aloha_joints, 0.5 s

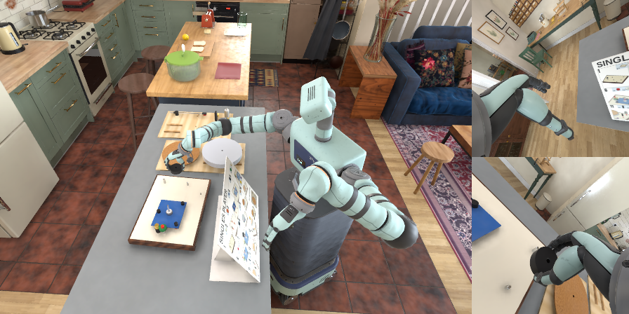R joints 66 52 -31 91 82 -128 110, 618 -303 144, -1 -1 -100, 82 -57 0, 50, tips 13 9 104, 20 71 105, 6 71 105. L joints 114 89 -62 99 129 -118 87, 496 332 391, 0 0 -100, -98 -20 0, 81, tips 13 10 103, 18 -89 104, 3 -90 105. Torso joints 211. Base. Camera 807 667 1089, -34 -65 -68, -89 45 1
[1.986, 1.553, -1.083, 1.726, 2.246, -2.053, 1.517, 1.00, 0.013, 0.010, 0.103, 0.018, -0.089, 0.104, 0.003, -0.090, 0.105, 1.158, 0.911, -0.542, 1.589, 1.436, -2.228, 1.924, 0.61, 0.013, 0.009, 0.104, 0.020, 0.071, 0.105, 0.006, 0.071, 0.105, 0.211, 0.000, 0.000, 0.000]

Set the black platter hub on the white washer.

[1.985, 1.554, -1.083, 1.727, 2.247, -2.052, 1.516, 1.00, 0.013, 0.010, 0.103, 0.018, -0.089, 0.104, 0.003, -0.090, 0.105, 1.328, 0.660, -0.612, 1.296, 1.237, -1.911, 1.471, 0.43, 0.013, 0.018, 0.104, 0.019, 0.067, 0.105, 0.005, 0.066, 0.104, 0.211, 0.000, 0.000, 0.000]
